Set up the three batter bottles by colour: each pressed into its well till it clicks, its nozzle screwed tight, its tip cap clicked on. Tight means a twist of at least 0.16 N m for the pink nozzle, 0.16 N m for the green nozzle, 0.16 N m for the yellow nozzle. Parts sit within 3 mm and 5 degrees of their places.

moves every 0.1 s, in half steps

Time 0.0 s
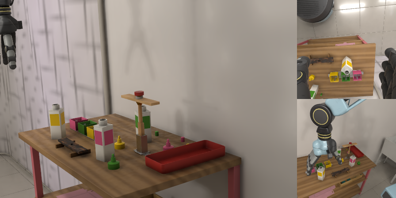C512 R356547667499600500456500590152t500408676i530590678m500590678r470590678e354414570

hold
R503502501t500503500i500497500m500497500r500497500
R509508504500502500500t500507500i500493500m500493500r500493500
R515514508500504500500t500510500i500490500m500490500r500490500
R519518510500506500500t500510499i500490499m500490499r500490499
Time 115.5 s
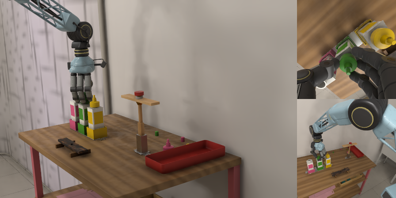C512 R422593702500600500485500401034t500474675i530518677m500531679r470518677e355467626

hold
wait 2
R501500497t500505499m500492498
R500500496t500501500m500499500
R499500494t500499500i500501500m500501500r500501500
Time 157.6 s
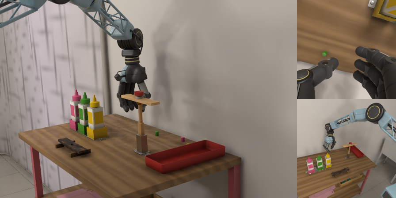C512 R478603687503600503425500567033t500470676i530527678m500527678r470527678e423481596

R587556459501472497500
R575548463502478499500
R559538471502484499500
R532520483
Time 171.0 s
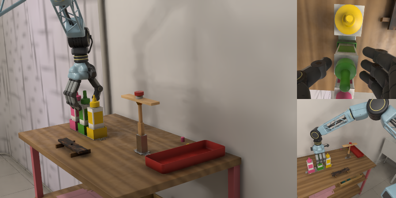C512 R421596701501600500417501444062t500456676i530542678m500542678r470542678e410468601

R503394501499504503500t500509500i500492500m500491500r500492500
R512398498499506503500t500511500i500489500m500489500r500489500
R528414492500506500500t500507500i500494500m500494500r500494500
R558458481500508500500t500510498i500495499m500495499r500495499
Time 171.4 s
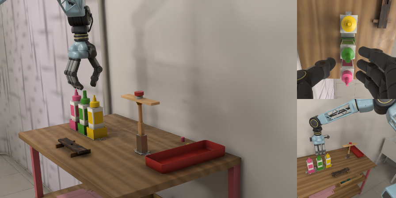C512 R424575700500600501415501447043t500465676i530532678m500532678r470532678e408458595

R583502472498508501500t500501500i500499500m500499500r500499500
R600534470498508501500t500503500i500496500m500496500r500496500
R599538468500508500500t500509498i500495499m500495499r500496499
R596534467500510500500t500525492i500488497m500487497r500488497
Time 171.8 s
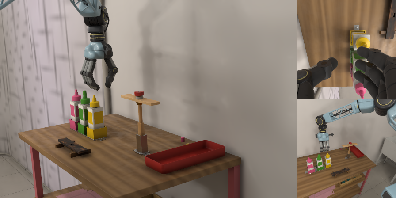C512 R442578694500600500412500452035t500470675i530529678m500528678r470529678e415463591

R596534467500510500500t500500501i500499500m500499500r500499500
R600536470500510500500t500494502
R597536469501512497500i500504502r500504502
R596534467501512497500
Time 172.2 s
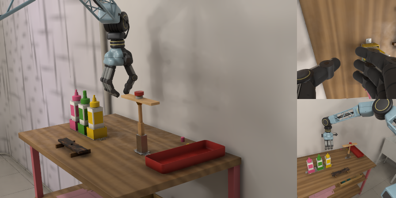C512 R463585688500600500409500459030t500473675i530527677m500526678r470527677e423471589

R594534468502512499500
R593536462500512500500
R590536452499510498500
R579534440499510498500
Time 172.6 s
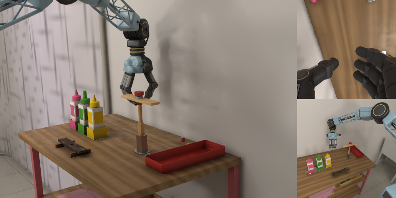C512 R482593680500600500406500467032t500471676i530527678m500527678r470528678e431480586

R571534429502512499500
R565534422502510499500
R566534420500510500500
R567534422499510498500
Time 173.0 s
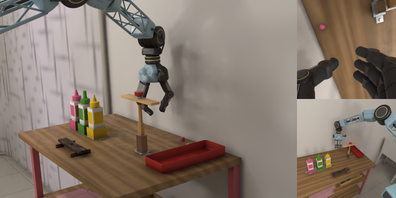C512 R497600664500600500403500474032t500471676i530527678m500527678r470528678e438483577

R567534422499510498500e535520454
R565534422500508500500e533524455
R566534424500508500500e529526457
R566534424500508500500
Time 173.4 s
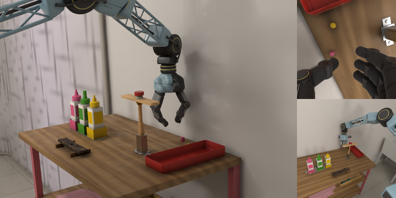C512 R511607648500600500402500481032t500471676i530527678m500527678r470528678e444487568

R563534426500506500500
R556528434500504500500
R544522450499504498500
R522512473
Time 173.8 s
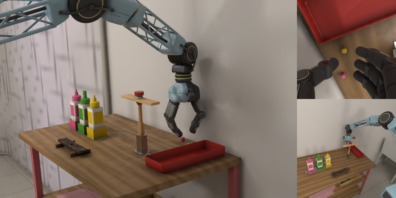C512 R523614635500600500401500484032t500471676i530527678m500527678r470528678e449493561

hold
R500498500
R500498500500500500500
R500502500
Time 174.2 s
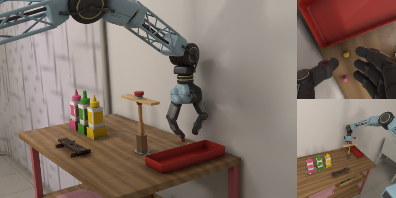C512 R524614634500600500401500485032t500471676i530527678m500527678r470528678e449493561

R502514499
R502528499
R502540499
R502542499t500501500i500499500m500499500r500498500
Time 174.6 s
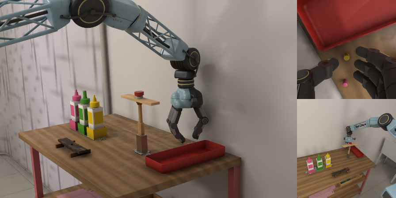C512 R524619633500600500401500485032t500471676i530527678m500527678r470528678e450497562

R500536500m500500501r500499500
R500528500t500504499i500498500m500499500r500498500
R500518500t500502500i500498500m500498500r500498500
R502510499i500499500r500499500
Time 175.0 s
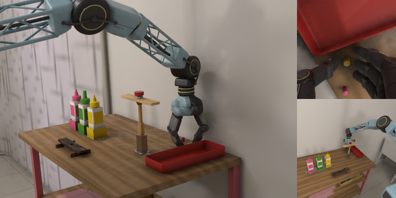C512 R524625633500600500401500485030t500473675i530526678m500526678r470526678e451501563

Rt500500501i500499500m500499500r500499500
Rt500501500
Rt500503500i500498500m500498500r500498500
Rt500502500i500498500m500497500r500497500
Rt500505500i500494500m500494500r500494500
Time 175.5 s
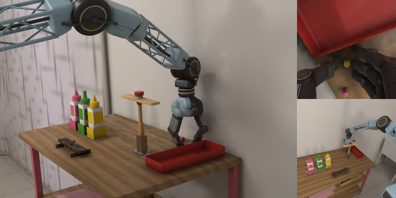C512 R524626633500600500401500485025t500475676i530524678m500523678r470523678e451502563

Rt500508500i500492500m500491500r500492500
Rt500504500i500497500m500498500r500501500
Rt500503499i500499499m500499499r500499499
Rt500501500i500499500m500499500r500499500
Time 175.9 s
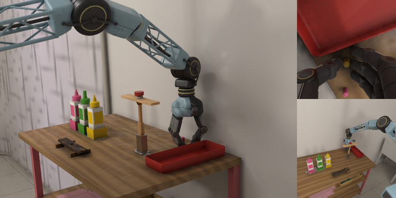C512 R524626633500600500401500485015t500480675i530519677m500519678r470520678e451502563

Rt500504500i500496500m500496500r500496500
hold
Rt500501500i500496500m500499500r500496500
Ri500501500r500501500
Rt500503499i500500499m500497499r500499500
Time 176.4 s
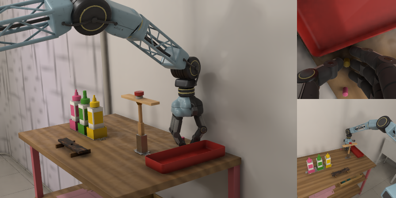C512 R524626633500600500401500485012t500482676i530515678m500518678r470516678e451502563

Rt500504499
Ri500499500
Rt500504498m500496499
Rt500504499
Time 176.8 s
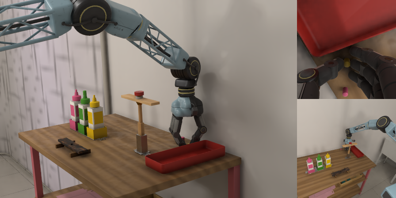C512 R524626633500600500401500485011t500483675i530515677m500517678r470515678e451502563

Ri500499500r500499500
R498496501
R496474505i500499500m500495499
R488450511500498500500
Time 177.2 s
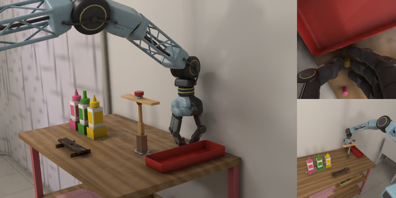C512 R524624634500600500401500485011t500484675i530514677m500518679r470515678e450500562

R469436532500496500500
R449442554500494500500
R438448571500492500500i500499500m500494498r500499500
R433452574500490500500
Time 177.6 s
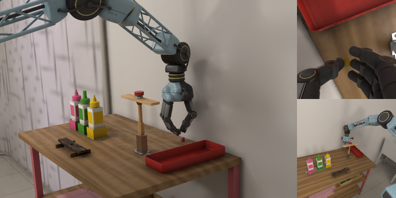C512 R515612644501600500402501481010t500484676i530514677m500518679r470514678e446490566

R435454573500488500500
R435454573500488500500
R432456572499488503500
R432454572499488503500
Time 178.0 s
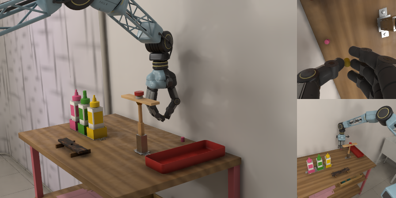C512 R501602659500600500404500472010t500484676i530513677m500518679r470514678e440483574

R432454572500486500500
R430454569500486500500
R422454555501486502500
R414454539501488502500
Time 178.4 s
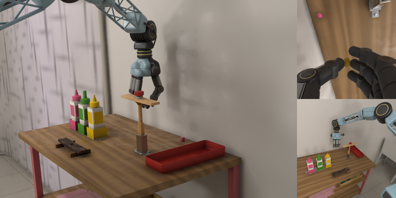C512 R486593673500600500407500463010t500484676i530513677m500518679r470514678e433477580

R407454524500488500500
R402452520500486500500
R401454518500486500500
R405456516501488502500
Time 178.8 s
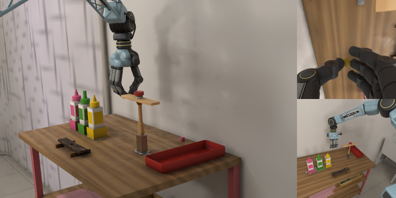C512 R466583677501600500411501454010t500484676i530513677m500518679r470514678e425464580

R405456516499490503500
R403454517499490503500
R403454517498490501500
R408462515500492500500
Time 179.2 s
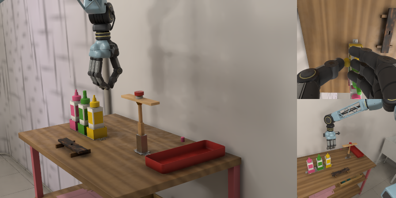C512 R445574681501600500415501448010t500484676i530513677m500518679r470514678e417454580

R427492511501494502500
R450518508499494503500
R478522505
Rm500493498
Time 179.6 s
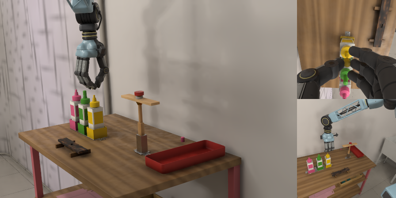C512 R434575683500600500417500444010t500484676i530513677m500518679r470514678e413451582

R500500500
hold
hold
hold
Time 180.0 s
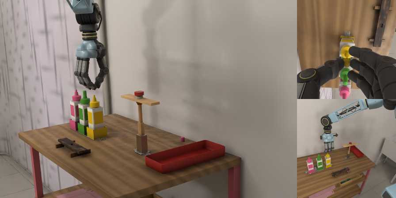C512 R434575683500600500417500444010t500484676i530513677m500517679r470514678e414452582

R500502500498500501500
R498506501495500503500
R499510503493500504500
R498510501
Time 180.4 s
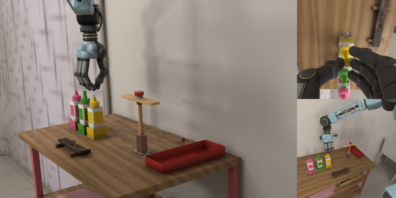C512 R434576683498600497417497444010t500484676i530513677m500517679r470514678e414454584

R500510500
R499510498
R500510500
R500510500
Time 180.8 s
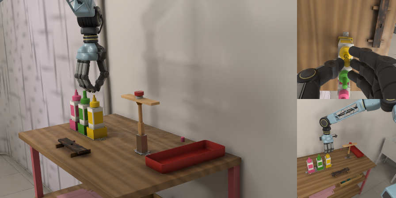C512 R434578683498600496417496444010t500484676i530513677m500517679r470514678e415455585

R500510500
R502510499
R502508499
R499506498
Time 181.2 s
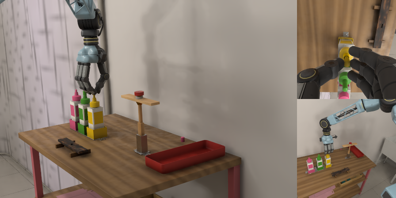C512 R434580683498600496417496444010t500484676i530513677m500517679r470514678e415456585

R499504498
R500504500
hold
R500502500
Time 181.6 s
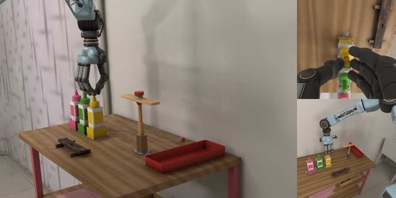C512 R434581683498600497417496444010t500484676i530513677m500517679r470514678e415457586

R500502500
R500504500
R500504500
R499504498
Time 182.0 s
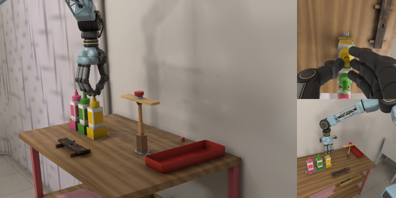C512 R434582683498600497417496444010t500484676i530513677m500517679r470514678e415457586

R499506498
R500506500
R500506500
R500506500
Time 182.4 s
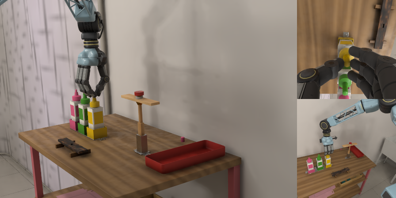C512 R434583683498600496417496444010t500483676i530513677m500517679r470514678e415458586

hold
hold
R500500500
hold
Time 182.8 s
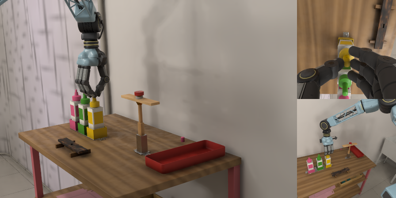C512 R434583683498600497417496444010t500483676i530513677m500517679r470514678e415458586

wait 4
Rt500502500m500496499
Rt500499500m500499500
Ri500501500m500501500r500501500
Rm500501500
